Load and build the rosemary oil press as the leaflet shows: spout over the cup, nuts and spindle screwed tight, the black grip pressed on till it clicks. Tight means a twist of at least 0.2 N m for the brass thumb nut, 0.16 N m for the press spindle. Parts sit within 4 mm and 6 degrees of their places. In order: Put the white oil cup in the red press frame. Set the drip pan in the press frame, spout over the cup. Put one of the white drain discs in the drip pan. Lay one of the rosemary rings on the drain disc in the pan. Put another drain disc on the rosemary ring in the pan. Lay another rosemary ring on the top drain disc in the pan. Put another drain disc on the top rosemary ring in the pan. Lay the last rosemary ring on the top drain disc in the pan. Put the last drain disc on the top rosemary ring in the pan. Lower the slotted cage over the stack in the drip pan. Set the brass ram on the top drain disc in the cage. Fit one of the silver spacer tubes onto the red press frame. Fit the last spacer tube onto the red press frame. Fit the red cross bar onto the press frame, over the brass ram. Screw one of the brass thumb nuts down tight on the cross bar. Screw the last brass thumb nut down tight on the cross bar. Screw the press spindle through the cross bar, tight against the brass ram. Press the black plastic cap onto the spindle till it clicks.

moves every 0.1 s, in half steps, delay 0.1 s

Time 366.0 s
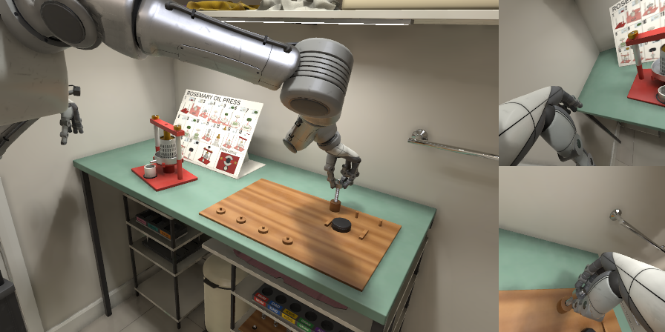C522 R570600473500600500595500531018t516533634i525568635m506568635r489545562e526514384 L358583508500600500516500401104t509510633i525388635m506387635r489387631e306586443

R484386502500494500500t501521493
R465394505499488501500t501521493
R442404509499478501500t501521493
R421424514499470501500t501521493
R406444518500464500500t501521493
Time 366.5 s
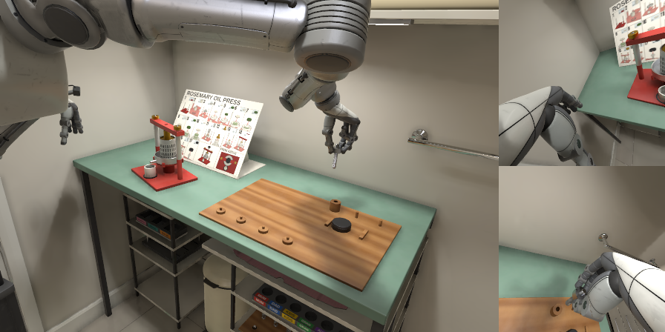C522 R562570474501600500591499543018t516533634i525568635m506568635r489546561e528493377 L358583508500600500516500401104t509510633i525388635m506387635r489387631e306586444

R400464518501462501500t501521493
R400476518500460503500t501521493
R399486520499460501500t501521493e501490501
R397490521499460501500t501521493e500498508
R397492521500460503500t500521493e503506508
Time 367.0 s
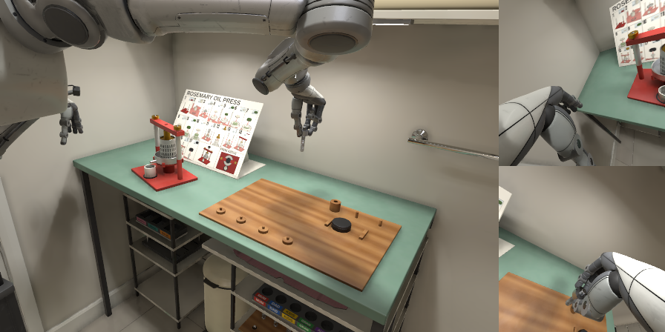C522 R536564479501600500571499571018t516533634i525568635m506568635r489546561e528490375 L358582508500600500516500401104t509510633i525388635m506387635r489387631e306586444

R397492521500460503500t500521493e502508513
R397492521501460501500t500521493e505510521
R397494521501462501500t500521493e504516525
R397494521500462500500t500521493e504520528
R399492523500460500500t500521493e504520534
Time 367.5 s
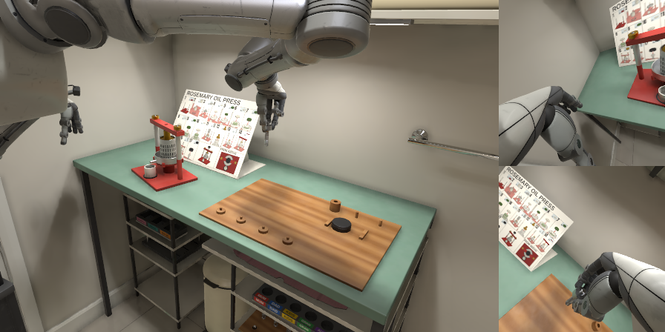C522 R510562485500600500541500591018t516533634i525568635m506568635r489546561e529494380 L358582508500600500516500401104t509510633i525388635m506387635r489387631e306586443

R400492524499460501500t500521493e504520539
R400494524500462503500t500521493e501524548
R400492524501462501500t500521493e500522552
R400492524501460501500t500521493
R399492526499460501500t500521493
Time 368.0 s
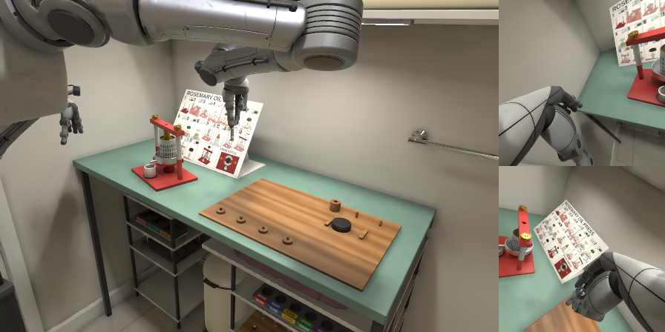C522 R484561492500600500506500600018t516533634i525568635m506568635r489546561e529500393 L358583508500600500516500401104t509510633i525388635m506387635r489387631e306586444

R402492528499462501500t499521493
R400492530501462501500t499521493
R403492530501462501500t499521493
R405492531500462500500t499521493
R405492534500462500500t499521493e479506590
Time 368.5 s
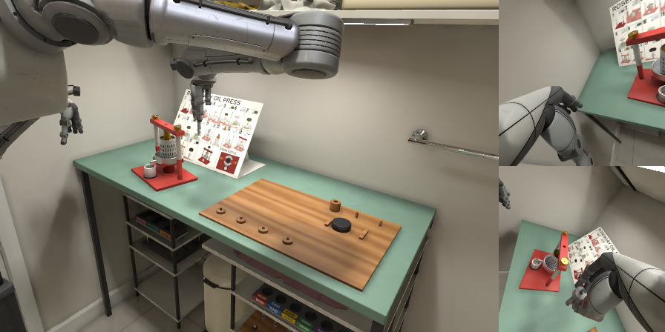C522 R458560500500600500471500596018t516533634i525568635m506568635r489546561e526505413 L358583508500600500516500401104t509510633i525388635m506387635r489387631e306586444

R405492537501462501500t499521493e473498593
R405492540501462501500t499521493e469498591
R409492544501462501500t499521493
R412492549500462500500t499521493
R421494557499462501500t499521493
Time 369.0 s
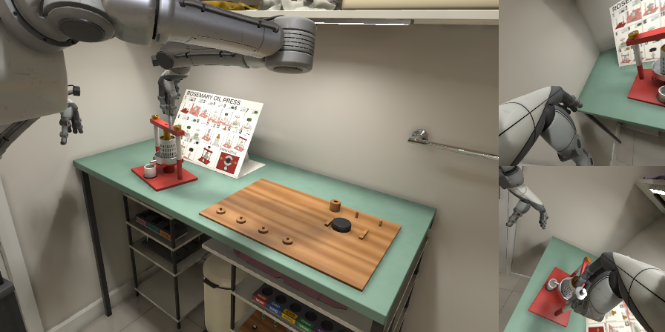C522 R434559511500600500439500579018t516533634i525568635m506568635r489546561e517504439 L358583508500600500516500401104t509510633i525388635m506387635r489387631e306586443

R435494568501462501500t499521493
R463496575501464501500t499521493
R491496577501468501500t498521493
R516498565501474501500t498521493
R528502546501478501500t498521493
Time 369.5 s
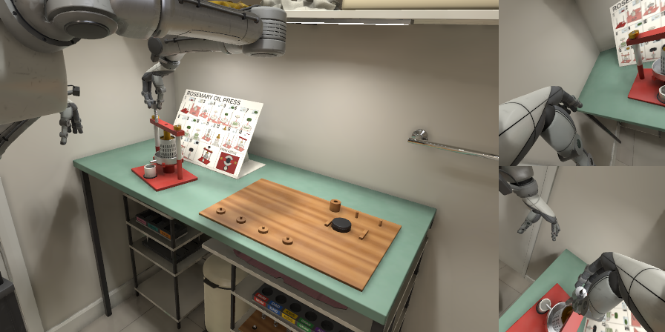C522 R423559530500600499417501555018t516533634i525568635m506568635r489546561e506498456 L357583508500600500516500401104t509510633i525388635m506387635r489387631e306586443

R526506528501486501500t498521493
R517510514501492501500t498521493
R509508503t498521493
R501504499501500499500t498521493
R500502497t498521493
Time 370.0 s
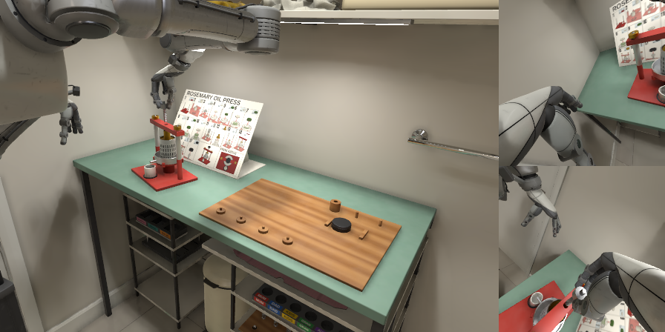C522 R428561535499600499412499547018t516533634i525568635m506568635r489546561e505499457 L358583508500600500516500401104t509510633i525388635m506387635r489387631e306586443

R500502497t498521493
Rt498521493
Rt498521493
Rt497521493
R497498497t497521493
Rt497521493
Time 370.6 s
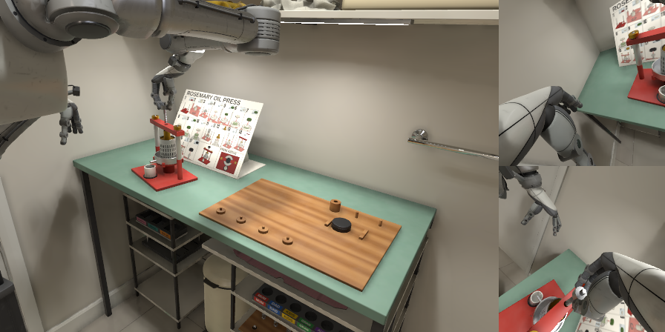C522 R428562535500600500412500547018t516533634i525568635m506568635r489546561e505499457 L358583508500600500516500401104t509510633i525388635m506387635r489387631e306586443

R501500496t497521493
R504502496t497521493
R503502497t497521493
R500504497t497521493
Rt497521493
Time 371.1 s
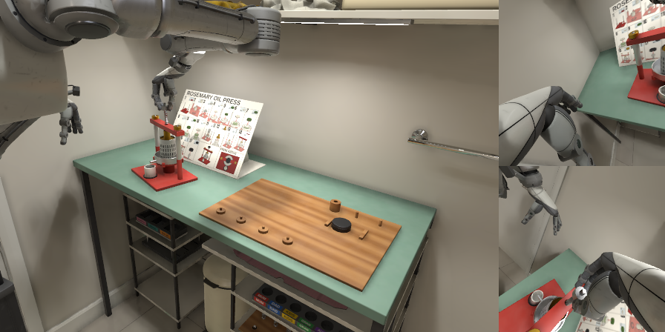C522 R429562535500600500412500547018t516533634i525568635m506568635r489546561e505499457 L358583508500600500516500401104t509510633i525388635m506387635r489387631e306586443

R499502499t497521493
R500502497t497521493m500490496
Rt497521493
Rt497521493
Rt497521493
R500500497499506499500t496521493
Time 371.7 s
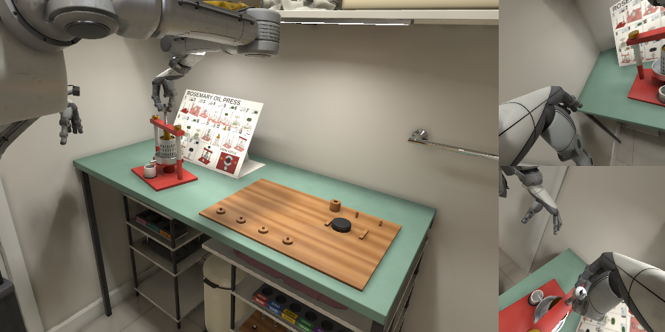C522 R429563535500600500412500547018t516533634i525568635m507568635r489546561e505500457 L357583508500600500516500401104t509510633i525388635m506387635r489387631e306586443

R498500496499538499500t496521493e507514490
R498500496500572497500t496521493e511536480
R497498494501594499500t496521493
R496500496503604500500t496521493
R497500497503608500500t496521493
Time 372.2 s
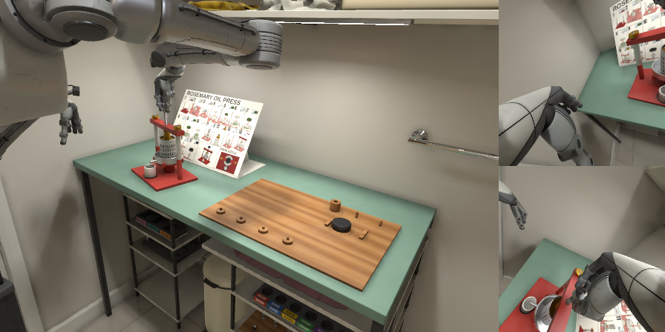C522 R428563535500600499458501591018t516533634i525568635m507568635r489546561e505511454 L358583508500600500516500401104t509510633i525388635m506387635r489387631e306586444

R497500497501610499500t496521493
R496500499501610499500t496521493
R497500497501608499500t496519494i498490497m500491497
R497498497500576497500t498509498i499495499m500496499e440526540
R497498497500528497500t500499500i501500500m499500500
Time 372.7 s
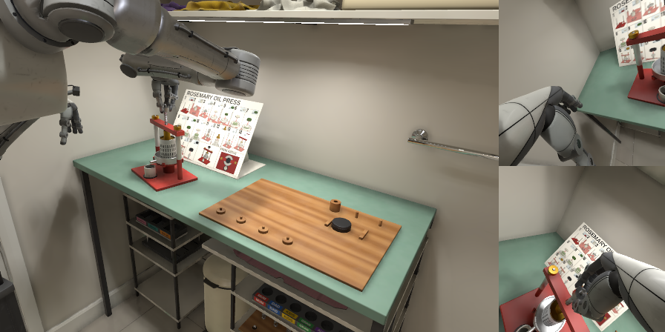C522 R428563535499600500546500589019t516532634i525568635m507568635r489546561e490524462 L357583508500600500516500401104t509510633i525388635m506387635r489387631e306586444

R497496497499470499500i500501500m500501500
R498494496499424499500
R501494496500400500500t500499500i499501500m501501500e568454457
R501494496501394501500t500498500i500502500m500501499
R500494497500394503500i500502500m500501499
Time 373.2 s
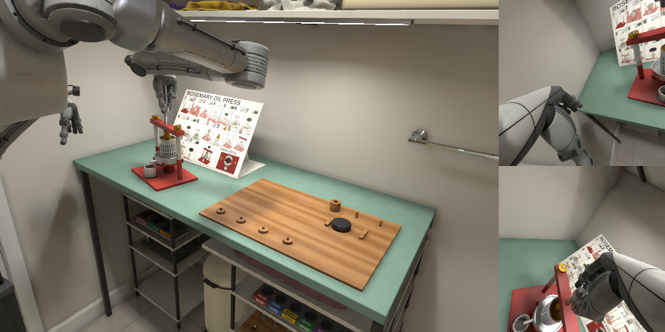C522 R428563535501600499485501599024t515530634i525570636m507571636r489546561e502516456 L358583508500600500516500401104t509510633i525388635m506387635r489387631e306586443

R501496499500392503500
R501496499499396504500
R503498500499404504500e499416521
R499496501502428504500t501503500i500496500m500501500r500497511
R497496500502466504500t500505499i500497499m500498499e491474516
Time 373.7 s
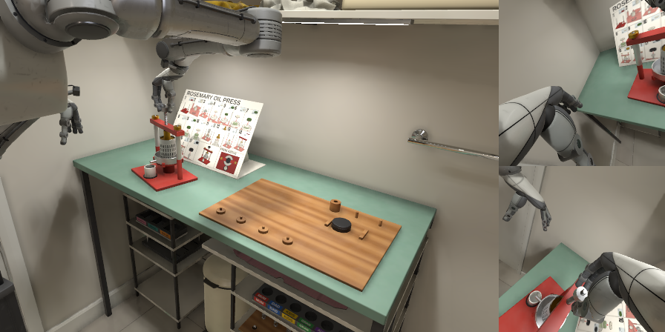C522 R428563535501600500415501552025t515530634i525571636m507572635r489545563e505498457 L358583508500600500516500401104t509510633i525388635m506387635r489387631e306586443

R500500497499510501500t501513497i499494498m500495498r500499506e500502500
R500500497500554500500t502520494i499492497m499491497r500501498e509528484
R498500496500582500500t502522493i499490497m499491497r500500497
R497500497500598500500t502521493r500500497
R496500499501606499500t501520494i498489497r500500497
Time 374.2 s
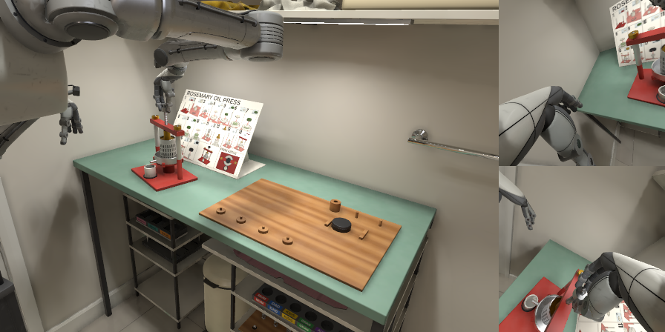C522 R429564535500600499449501586019t516534633i526569635m506569634r489544567e506506454 L358583508500600500516500401104t509510633i525388635m506387635r489387631e306586444

R496498499503608500500t501519494m500491497
R496498499503610500500t501519493r500501497
R496500499501610499500t501519494i498490497m500492498r500501497
R496498499500602497500t501518494m500493497
R499498499500566497500t501517495i499491498m500494498r500501498
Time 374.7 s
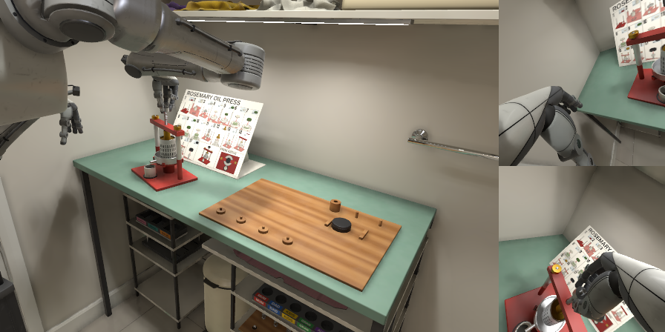C522 R428564535498600500535501594019t516533634i525569635m506569634r489545563e496519460 L358583508500600500516500401104t509510633i525388635m506387635r489387631e306586444

R499498499t500516495i499492498r500501498
R500498497500504497500t500515495
Rt500514496i499493498m500495498r500501499
R499498499t500513496i499494498
Rt500512497e486530495
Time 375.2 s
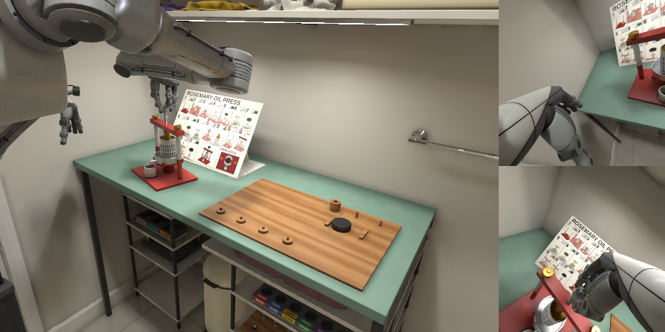C522 R428564535500600500553500585019t516533634i526568635m507569634r489546560e489523464 L358583508500600500516500401104t509510633i525388635m506387635r489387631e306586444

Rt500512497m500496499e473566485
Rt500512496e460582481
R497498497t500513496e453582480
Rt500513496m500495498e451574482
Rt500513496
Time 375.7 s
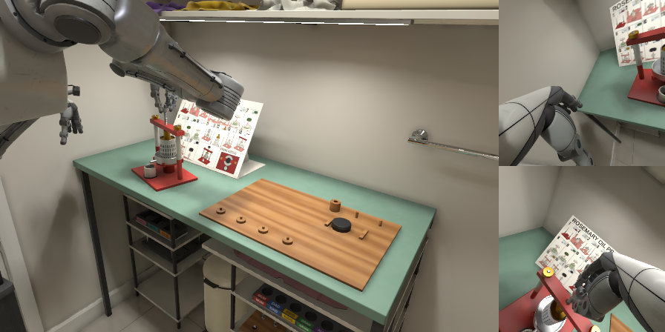C522 R428564535500600500553501585019t516533634i526568635m507569635r489546560e479542460 L358583508500600500516500401104t509510633i525388635m506387635r489387631e306586444

Rt500514496i498493498e486516498
Rt500515496i498492498m500494498
Rt500515495m500493497
Rt500515495
Rt500510497i499495498m500496498
R499498499500496500500t500502500i500499500m500499500
R499496499500480500500t500499500i500501500m500501500
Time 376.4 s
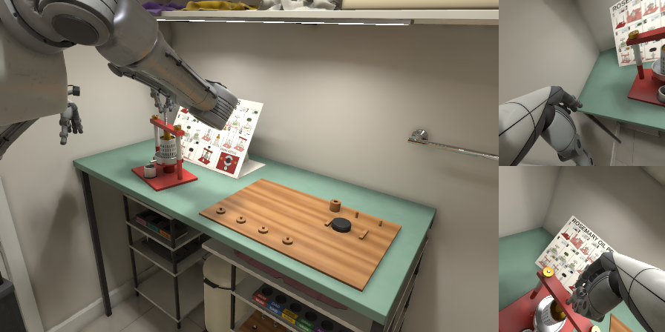C522 R428564535500600500553500585019t516533634i525569635m507569634r489546560e478544459 L358583508500600500516500401104t509510633i525388635m506387635r489387631e306587444

R499494499500442500500
R500494497500408500500i500501500m500501500
R503494497500394503500t500499500
R504494496500390503500i500501500e578444467
R503494497500390503500i500501500
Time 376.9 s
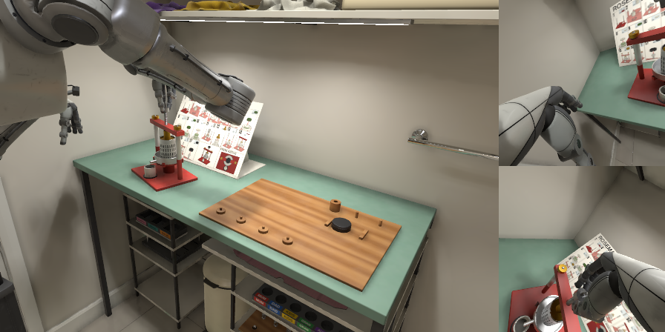C522 R428563535501600499487501599024t515530634i525570635m506571635r489546560e495535452 L357583508500600500516500401104t509510633i525388635m506387635r489387631e306586444

R501498499502392504500t500501500
R501500499500392506500
R501498499500406506500t500500501i500498500m500499500r500497511
R500498500502450504500t500502500i500499500m500500501
R499500499500502503500t501511497i500495499m500496499r500498507
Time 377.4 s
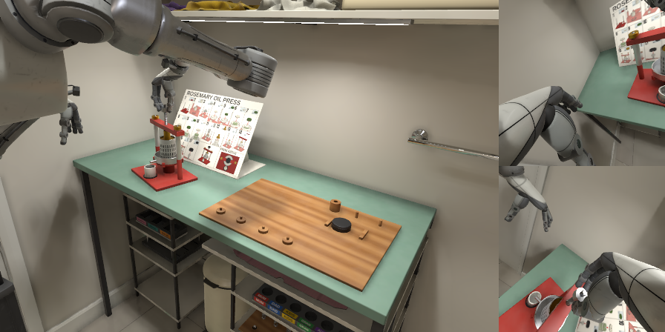C522 R428563535500600500413500550024t515529635i525570635m506571635r489544566e501520454 L358583508500600500516500401104t509510633i525388635m506387635r489387631e306586444

R500500497497556500500t502520494i499492497m500493497r500501498e501530482
R498500496499592499500t502522493i499491497m500491496r500500497
R496500496501606499500t502521493i498490497m500491497r500500497
R494500497501608499500t502520493r500500497
R496498499501610499500t502520493
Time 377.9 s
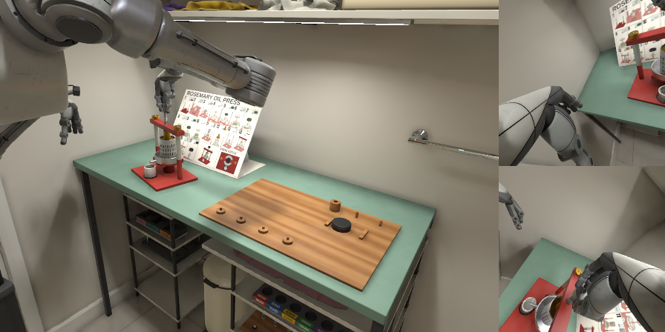C522 R429564535500600499461501592019t516533634i526569635m507569634r489544567e498532451 L358583508500600500516500401104t509510633i525388635m506387635r489387631e306586443

R496498499501612499500t501519494r500501497
R496498499501610499500t501518494m500492497r500501497
R496498499500594497500t501512496i499494498m500495498r500500499
R496498499500552497500t500503500i500499500m500499500r500499501
R496496499500500497500t500500499i500501500m500501500r500499502
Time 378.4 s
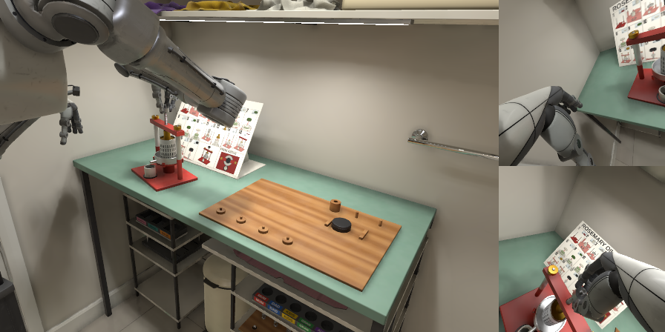C522 R428564535499600500549501587019t516533634i525568635m507569635r489544563e480543458 L357583508500600500516500401104t509510633i525388635m506387635r489387631e306586444

R499494499500446497500t500500499
R500494497500408500500t500500499i500501500m500501500
R503494494500394500500t500499500i500501500e587452461
R504494496500392503500
R503496497500390503500t500500501m500500499
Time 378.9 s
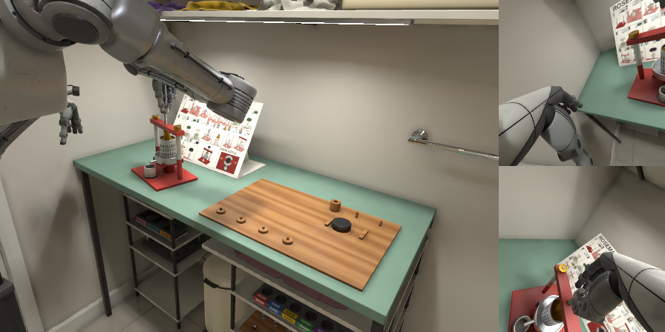C522 R428563535502600499487501599024t515530633i525570635m507571635r489544564e496533452 L357583508500600500516500401104t509510633i525388635m506387635r489387631e306586443

R501496499502390504500t500501500
R503498500502392504500t500501500
R503498500500408506500t500500501i500499500m500499501r500500507
R500498500499450504500t500501500i500501500m500501501
R499500499499500501500t501510497i500497499m500497499r500500504
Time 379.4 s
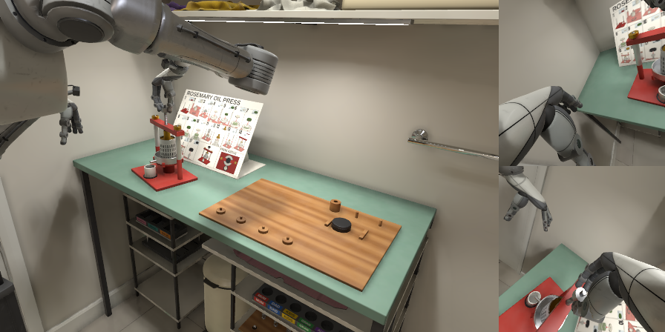C522 R428564536500600500414500550024t515530634i525570635m507571635r489543568e502518454 L358583508500600500516500401104t509510633i525388635m506387635r489387631e306586443

R500502497500554500500t502519494i499493498m500493497r500500497e502534480
R498502496500592500500t502523493i499491498m499491497r500500497
R496500496500608500500t502521494i499491498r500500497
R494500497500610500500t501520494i498489497r500500497
R493500499501610499500t501519494m500492497
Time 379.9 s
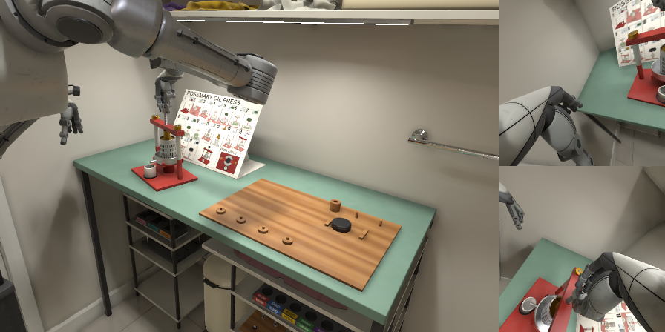C522 R429564535500600499461501592018t516534634i526569635m506568634r489544567e498531451 L358582508500600500516500401104t509510633i525388635m506387635r489387631e306586443

R493500499501610499500t501518494m500493497r500500497
R494500500500610497500t501518494i499490497m500494498r500501497
R494498500500596497500t501517495m500495498
R496498499501558496500t501516495i499491497r500501497
Rt501516495r500501498
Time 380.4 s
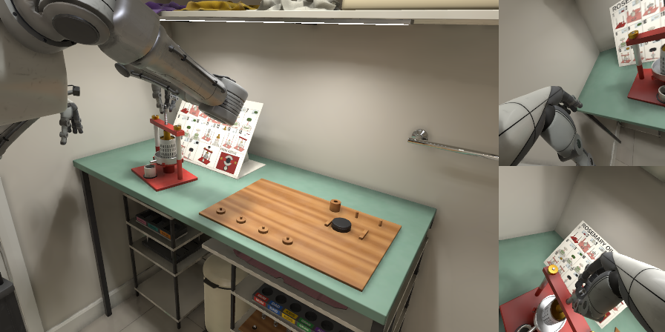C522 R429564535499600500550501587019t516533634i526569635m506568634r489545563e480542459 L358583508500600500516500401104t509510633i525388635m506387635r489387631e306586444

Rt500516495
Rt500515495i499492498r500502499
R500498497500500500500t500515496
Rt500515496
Rt500515495
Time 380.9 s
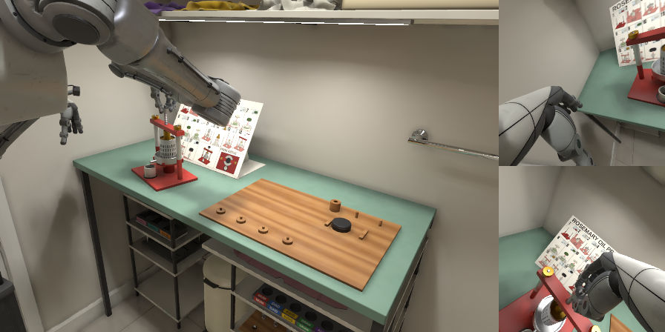C522 R429564535500600500553500585019t516533634i526569635m506568634r489547560e480542459 L358583508500600500516500401104t509510633i525388635m506387635r489387631e306586444

Rt500515495
R500498497t500515495
Rt500515495i498491497
Rt500515495
Rt500515495
Rt500513497i499492498m500496499
R499498499500498500500t500505499i499497500m500498500
R497496500500492500500t500499500i500501500m500501500
R497496500500458500500
R499496499500418500500
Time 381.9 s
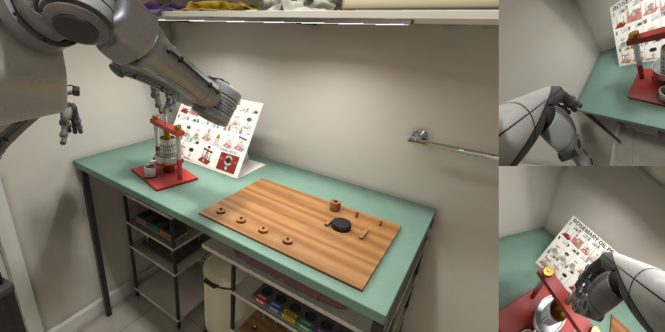C522 R428564535500600500547500588022t515532634i526570635m506569635r489547560e483541458 L357583508500600500516500401104t509510633i525388635m506387635r489387631e306586444

R503494497499398501500t500500499i500501500m500500499
R504494496500392503500e581446464
R503494497502390504500t500501500
R501496499502390504500
R501498499500390503500
